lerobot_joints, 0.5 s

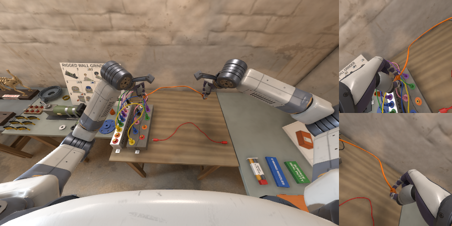R joints 72 50 -70 116 50 -82 66, 563 -182 251, 2 6 -100, 100 -5 1, 2, tips 16 35 124, 17 59 125, 6 45 63, -10 43 56, -22 42 51. L joints 43 24 -30 117 28 -104 39, 553 138 251, 2 -6 -100, -100 5 -2, 2, tips 14 -34 124, 17 -59 125, 7 -45 62, -10 -43 56, -22 -42 51. Torso joints 810. Base. Head 0 52. Camera 126 0 655, 62 0 -78, 0 -100 0
{"right_j1.pos": 72.3, "right_j2.pos": 50.2, "right_j3.pos": -69.5, "right_j4.pos": 115.7, "right_j5.pos": 49.7, "right_j6.pos": -81.9, "right_j7.pos": 66.0, "right_grip.pos": 2, "right_thumb_x.pos": 15.7, "right_thumb_y.pos": 35.3, "right_thumb_z.pos": 124.3, "right_index_x.pos": 17.2, "right_index_y.pos": 59.5, "right_index_z.pos": 125.4, "right_middle_x.pos": 6.1, "right_middle_y.pos": 45.0, "right_middle_z.pos": 62.8, "right_ring_x.pos": -10.0, "right_ring_y.pos": 43.0, "right_ring_z.pos": 55.9, "right_little_x.pos": -21.8, "right_little_y.pos": 41.5, "right_little_z.pos": 50.6, "left_j1.pos": 42.6, "left_j2.pos": 24.4, "left_j3.pos": -30.1, "left_j4.pos": 116.8, "left_j5.pos": 28.0, "left_j6.pos": -103.9, "left_j7.pos": 39.2, "left_grip.pos": 2, "left_thumb_x.pos": 14.3, "left_thumb_y.pos": -34.4, "left_thumb_z.pos": 123.7, "left_index_x.pos": 17.0, "left_index_y.pos": -58.6, "left_index_z.pos": 125.1, "left_middle_x.pos": 6.8, "left_middle_y.pos": -45.0, "left_middle_z.pos": 62.5, "left_ring_x.pos": -10.0, "left_ring_y.pos": -42.6, "left_ring_z.pos": 56.0, "left_little_x.pos": -21.9, "left_little_y.pos": -42.1, "left_little_z.pos": 51.1, "t1.pos": 809.9, "forward.pos": 0.0, "left.pos": 0.0, "turn_left.pos": 0.0, "pan.pos": 0.0, "tilt.pos": 51.6}

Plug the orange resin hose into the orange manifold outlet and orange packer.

{"right_j1.pos": 66.5, "right_j2.pos": 40.2, "right_j3.pos": -67.2, "right_j4.pos": 119.5, "right_j5.pos": 45.2, "right_j6.pos": -76.6, "right_j7.pos": 83.8, "right_grip.pos": 0, "right_thumb_x.pos": 18.7, "right_thumb_y.pos": 53.3, "right_thumb_z.pos": 118.1, "right_index_x.pos": 19.1, "right_index_y.pos": 41.6, "right_index_z.pos": 118.3, "right_middle_x.pos": 6.1, "right_middle_y.pos": 45.0, "right_middle_z.pos": 62.7, "right_ring_x.pos": -10.1, "right_ring_y.pos": 43.3, "right_ring_z.pos": 55.7, "right_little_x.pos": -21.4, "right_little_y.pos": 41.5, "right_little_z.pos": 50.6, "left_j1.pos": 24.5, "left_j2.pos": 33.1, "left_j3.pos": -5.8, "left_j4.pos": 125.4, "left_j5.pos": 48.3, "left_j6.pos": -94.7, "left_j7.pos": 37.8, "left_grip.pos": 0, "left_thumb_x.pos": 16.0, "left_thumb_y.pos": -42.1, "left_thumb_z.pos": 121.9, "left_index_x.pos": 16.9, "left_index_y.pos": -50.5, "left_index_z.pos": 122.6, "left_middle_x.pos": 6.7, "left_middle_y.pos": -45.0, "left_middle_z.pos": 62.4, "left_ring_x.pos": -10.1, "left_ring_y.pos": -42.2, "left_ring_z.pos": 56.1, "left_little_x.pos": -21.5, "left_little_y.pos": -42.1, "left_little_z.pos": 51.2, "t1.pos": 810.4, "forward.pos": 0.0, "left.pos": 0.1, "turn_left.pos": 0.0, "pan.pos": -0.1, "tilt.pos": 51.6}
